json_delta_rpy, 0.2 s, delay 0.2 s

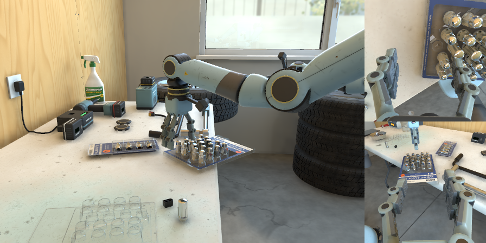R 617 -11 928, 7 98 -20, 100 -7 -1, 57. L 594 431 813, 0 -4 -100, 3 -100 4, 80. Camera -74 992 1135, 73 -62 -28, -65 -76 0

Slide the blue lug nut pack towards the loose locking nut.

{"left": {"position": {"x": -0.3, "y": 0.0, "z": 0.5}, "rotation": {"roll": -0.3, "pitch": -0.2, "yaw": 0.3}, "grip": 0.39}}
